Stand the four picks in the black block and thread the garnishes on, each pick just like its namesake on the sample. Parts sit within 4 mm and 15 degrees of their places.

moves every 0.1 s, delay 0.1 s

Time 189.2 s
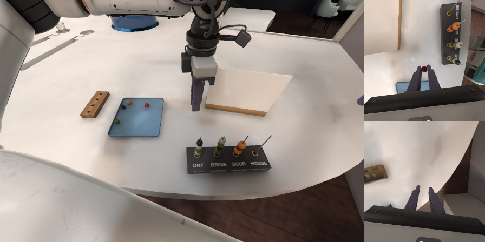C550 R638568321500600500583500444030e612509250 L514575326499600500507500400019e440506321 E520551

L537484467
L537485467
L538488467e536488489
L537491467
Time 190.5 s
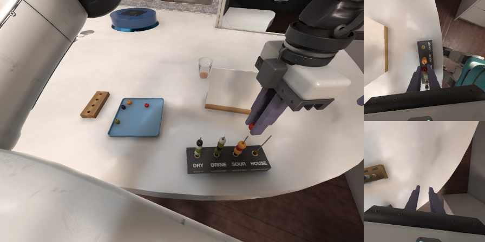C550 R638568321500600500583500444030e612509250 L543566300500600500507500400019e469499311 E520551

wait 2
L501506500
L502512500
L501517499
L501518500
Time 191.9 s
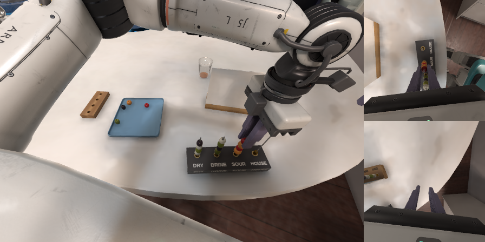C550 R638568321500600500583500444030e612509250 L544583299500600500507500400019e471507314 E520551

hold
hold
L500500500500500500512
hold
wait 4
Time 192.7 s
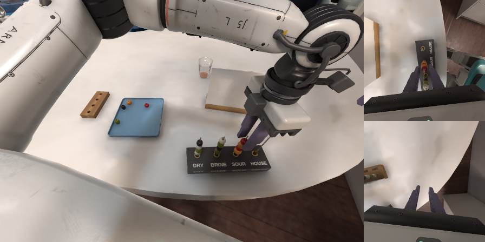C550 R638568321500600500583500444030e612509250 L544583299500600500507500400031e471507314 E520551

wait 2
L500493500
L500485500
L499476501
L496470502
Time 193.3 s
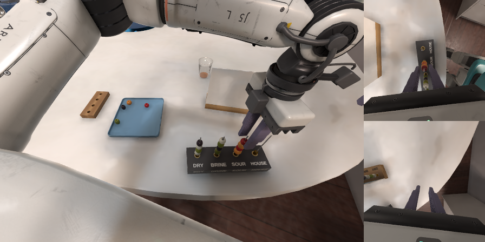C550 R638568321500600500583500444030e612509250 L544579299500600500507500400031e470504313 E520551

L486473507500499500500
L473482514e472489505
L460492521500498500500e460494509
L453500525e453500511
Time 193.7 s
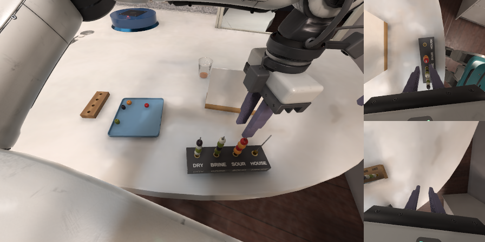C550 R638568321500600500583500444030e612509250 L535569304501600501509500400031e458500316 E520551

L451505527499499501500
L451507526499498501500
L451510526
L451511526500498501500
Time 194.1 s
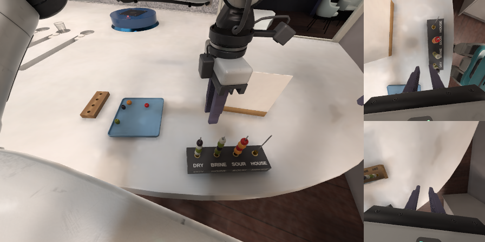C550 R638568321500600500583500444030e612509250 L514571316501600500511500401031e436503319 E520551

L451512526500498501500
L451513526500498501500e455511494
L452513526e457510491
L452512526500499501500
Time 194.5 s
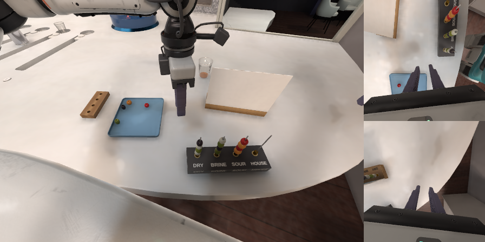C550 R638568321500600500583500444030e612509250 L493576327501600500514500401031e416509317 E520551

L452513526500498501500
L451513525
L451512526501498500500
L452512526501498500500
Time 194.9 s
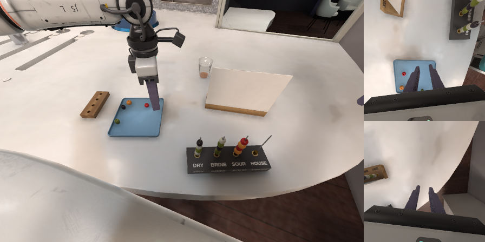C550 R638568321500600500583500444030e612509250 L472582339501600499516499401031e399516312 E520551

L452513526500498501500e476509485
L452513526500498501500
L452512526
L453513524500498501500
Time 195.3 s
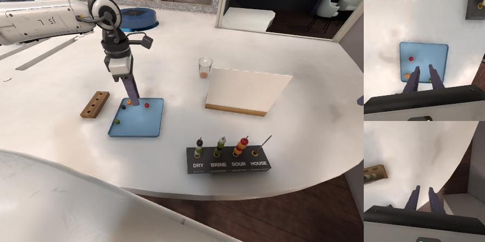C550 R638568321500600500583500444030e612509250 L451587350501600500519499402031e389521305 E520551

L460514521
L468515517
L480513511501499500500
L490510506501499500500
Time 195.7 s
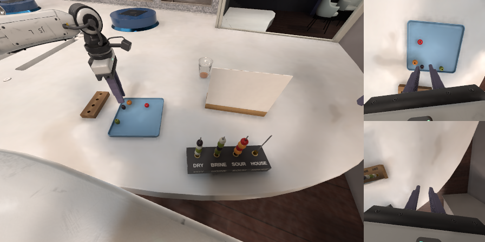C550 R638568321500600500583500444030e612509250 L435594359500600499521499402031e386525302 E520551

L497506502
hold
hold
hold
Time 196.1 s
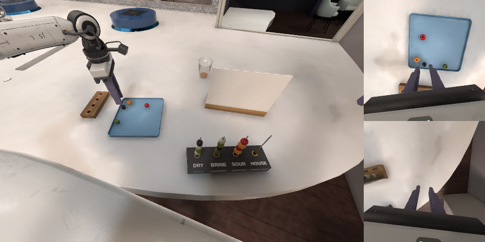C550 R638568321500600500583500444030e612509250 L434596360500600500521500402031e385525302 E520551

hold
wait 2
L501504500500495500492
L501509500500491500500
L501515500500492500500
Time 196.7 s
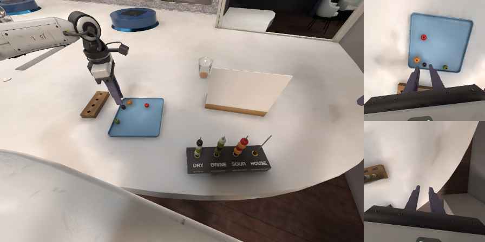C550 R638568321500600500583500444030e612509250 L434598360500600500528500404031e385526302 E520551

L501518500500494500500
L501518499
L500515499
L501508497
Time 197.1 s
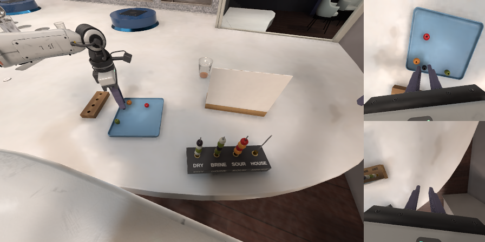C550 R638568321500600500583500444030e612509250 L434605359500600500533500405023e386528303 E520551

L502502495
L502500495
L502500495
L502501495
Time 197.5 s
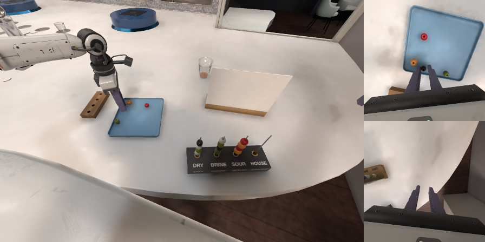C550 R638568321500600500583500444030e612509250 L435606357500600500533500405023e385528302 E520551

L502502495
L501504497
L500505499
hold
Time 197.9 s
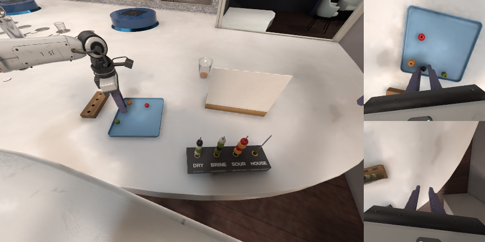C550 R638568321500600500583500444030e612509250 L435607356500600500533500405023e385528302 E520551

hold
hold
L500501500500500500489
hold
hold
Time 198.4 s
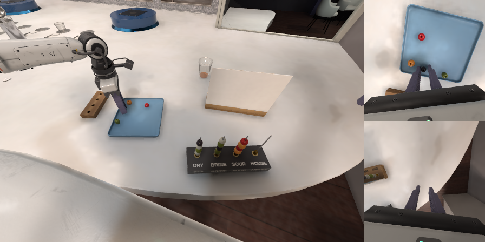C550 R638568321500600500583500444030e612509250 L435608356500600500533500405023e385529302 E520551

hold
hold
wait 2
L500499500500500500495
hold
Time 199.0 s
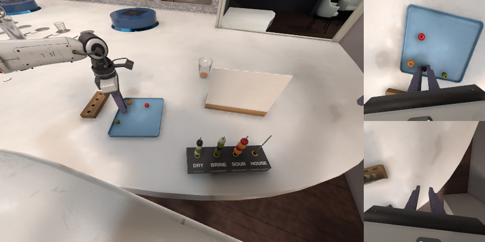C550 R638568321500600500583500444030e612509250 L435607356500600500533500405016e385529302 E520551

hold
hold
L500494500e500494499
L500487499
L503478499
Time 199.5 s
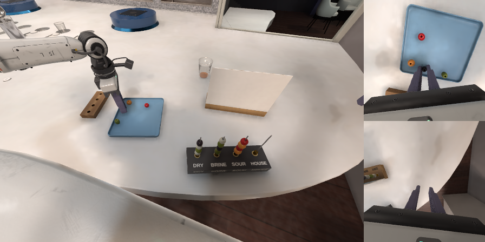C550 R638568321500600500583500444030e612509250 L435605356500600500533500405016e384526301 E520551

L507472497
L521471491
L534475485
L543481481
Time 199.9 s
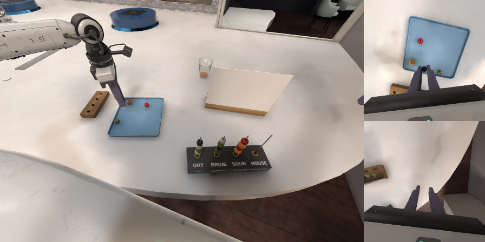C550 R638568321500600500583500444030e612509250 L442594353500600500533500405016e387523303 E520551

L547485479
L548486479
L548487479e527484517
L548487479
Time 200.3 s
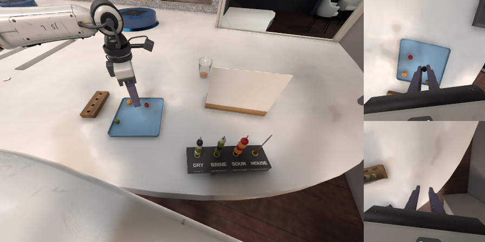C550 R638568321500600500583500444030e612509250 L462587344500600500533500405016e397517310 E520551

L548487478
L548487478
L548487479500500500500
L548487479
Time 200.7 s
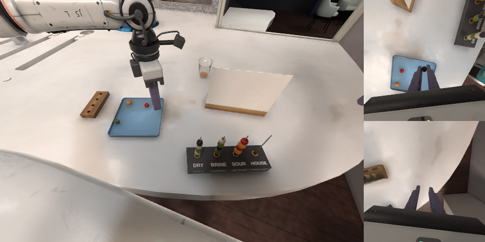C550 R638568321500600500583500444030e612509250 L483581334500600500533500405016e412512317 E520551

L548487479e541484509
L548487479e542484506
L548487479e544487504
L548487479e545490501
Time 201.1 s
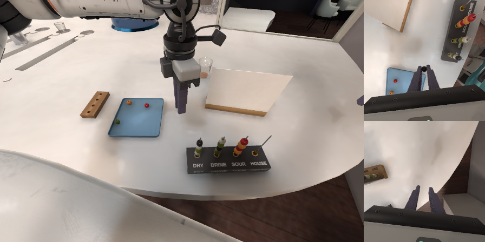C550 R638568321500600500583500444030e612509250 L504576325499600500533501406016e432506320 E520551

L548487479e545490498
L548487479e546491495
L548488479e546492492
L548491478
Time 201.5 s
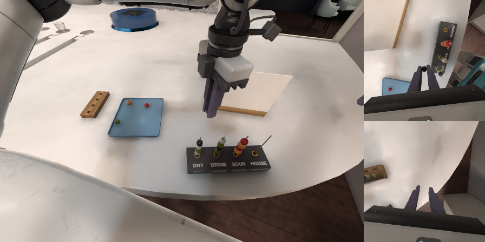C550 R638568321500600500583500444030e612509250 L525570315499600500533500405016e453501317 E520551

L549494479
L549496479
L547496479
L541497482
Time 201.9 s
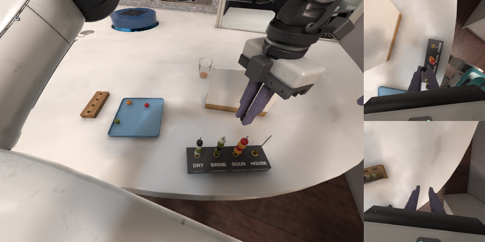C550 R638568321500600500583500444030e612509250 L546567306499600500533500405016e474501310 E520551

L534498486
L523498491
L514499494
hold
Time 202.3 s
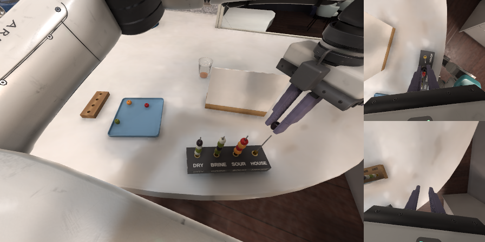C550 R638568321500600500583500444030e612509250 L558566300499600500533500406016e484503304 E520551

hold
hold
hold
hold
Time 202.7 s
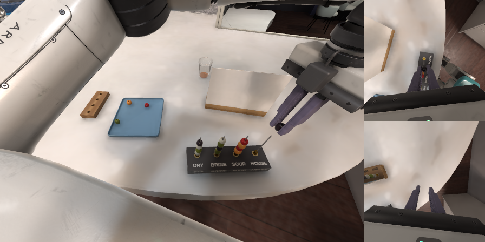C550 R638568321500600500583500444030e612509250 L559566299500600500533500405016e484503304 E520551

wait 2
L501505501
L502512501
L502516501
L501516500
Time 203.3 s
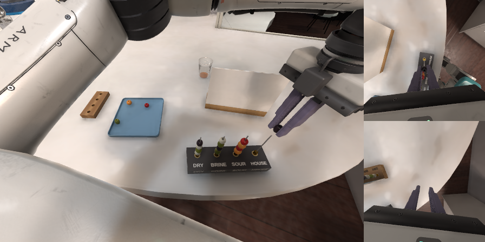C550 R638568321500600500583500444030e612509250 L560571300500600500533500405016e485505304 E520551

L500515500
L500514500
L500519500
L500527500
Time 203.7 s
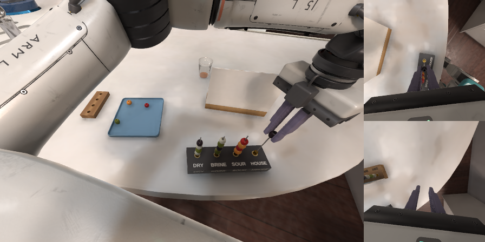C550 R638568321500600500583500444030e612509250 L560578300500600500533500405016e485508306 E520551

L500531500
L500531500
L500529500
L500525500
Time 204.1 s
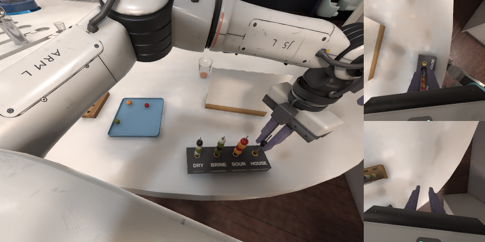C550 R638568321500600500583500444030e612509250 L560591300499600500533500405016e486514308 E520551

L500518500
L500511500
L500505500
hold
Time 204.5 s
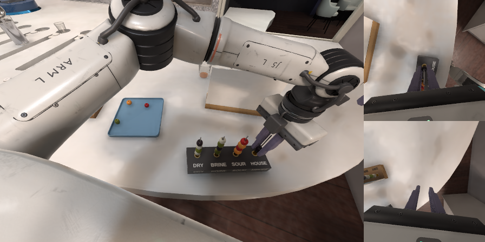C550 R638568321500600500583500444030e612509250 L560597300500600500533500405016e486517308 E520551

L500500500
hold
L500500500500500500512
hold
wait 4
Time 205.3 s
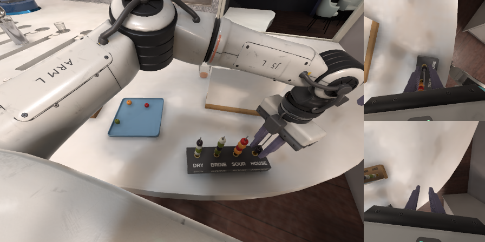C550 R638568321500600500583500444030e612509250 L560597300500600500533500405028e486517308 E520551

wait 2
L500494500500500500506
L500486500
L500473500500497500500
L500462500499495500500
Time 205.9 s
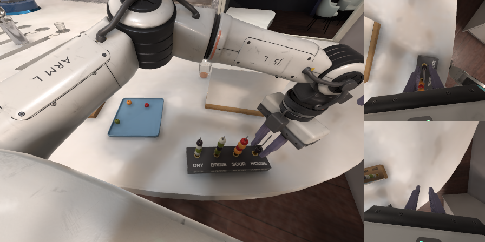C550 R638568321500600500583500444030e612509250 L560593300500600500533500406034e486514308 E520551

L500456500499493500500
L499457501500491500500e497476492
L493464504500491500500
L485474508500492500500
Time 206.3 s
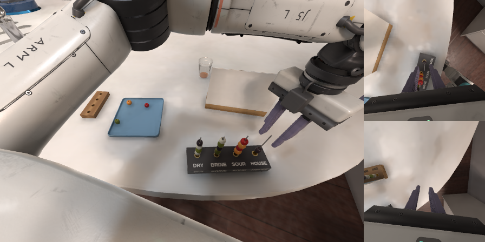C550 R638568321500600500583500444030e612509250 L559574300500600500544500410034e483504306 E520551

L472486515500492500500
L461494521500490501500
L454500525500489501500
L453504525499489500500
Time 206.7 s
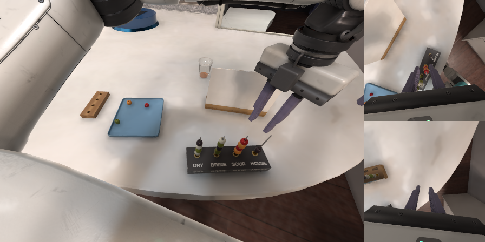C550 R638568321500600500583500444030e612509250 L546569307500600500556500417034e468500312 E520551

L453507525499489500500
L453509526500489501500
L453510526500488501500
L453511525500488501500e457503505
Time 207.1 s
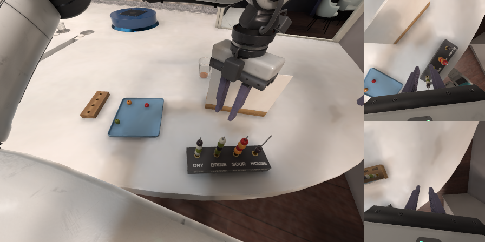C550 R638568321500600500583500444030e612509250 L526572319501600500569499428034e447502318 E520551

L454511525500489501500e458503502
L454510525500489501500e459505500
L454511525500489501500e460507498
L453511526500489501500
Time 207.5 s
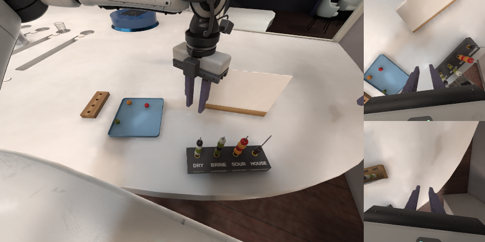C550 R638568321500600500583500444030e612509250 L505577330501600500581499441034e429504319 E520551

L453510526500488501500
L454511525500488500500
L454511525500489500500
L453511525500489501500
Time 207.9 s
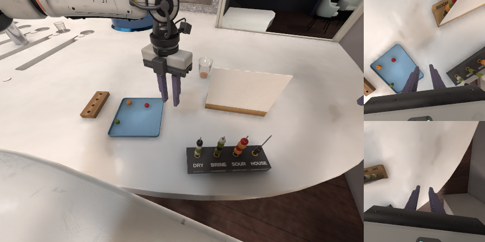C550 R638568321500600500583500444030e612509250 L485581341501600500590499456034e412509316 E520551

L454511525500489501500
L454511525500489501500e475508489
L453511525500488501500e478507489
L454510525500488500500
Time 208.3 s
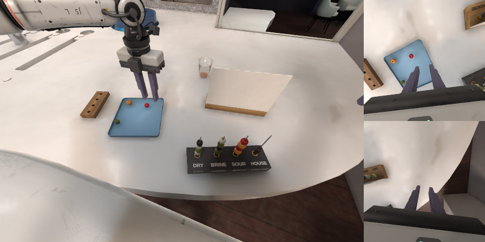C550 R638568321500600500583500444030e612509250 L465586353501600499596499472034e401513312 E520551

L454511525500489500500
L456512524500489501500
L462513521501491501500
L470513517501493501500
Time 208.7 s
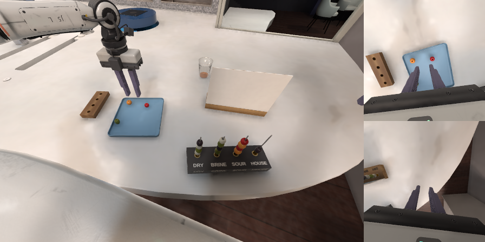C550 R638568321500600500583500444030e612509250 L446591363501600499599499489034e394518308 E520551

L481512510500495501500
L491510505500497500500
L498506502
hold
